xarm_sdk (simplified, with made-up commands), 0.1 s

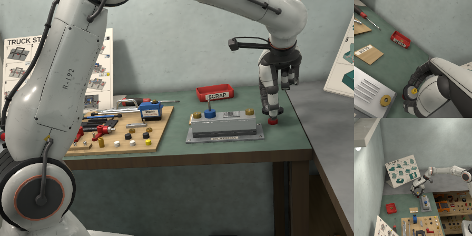R 626 -329 48, 2 0 -100, 98 19 2, 46, tips 22 31 176, 34 97 178, 9 100 178, -14 59 80, -31 59 73. Base. Camera -377 -433 400, 88 33 -34, 31 -94 -11
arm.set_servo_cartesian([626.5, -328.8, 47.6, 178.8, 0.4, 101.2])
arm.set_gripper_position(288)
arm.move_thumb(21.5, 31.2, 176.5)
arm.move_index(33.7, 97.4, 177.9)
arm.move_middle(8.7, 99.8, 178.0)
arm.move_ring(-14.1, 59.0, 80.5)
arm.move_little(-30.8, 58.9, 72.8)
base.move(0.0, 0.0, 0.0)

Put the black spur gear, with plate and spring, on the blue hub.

arm.set_servo_cartesian([621.7, -320.8, 76.3, 178.9, 0.4, 101.2])
arm.set_gripper_position(194)
arm.move_thumb(22.6, 45.9, 173.6)
arm.move_index(32.6, 89.8, 176.1)
arm.move_middle(8.7, 91.5, 175.8)
arm.move_ring(-14.4, 60.5, 79.8)
arm.move_little(-30.3, 58.9, 72.6)
base.move(-0.1, -0.1, 0.0)
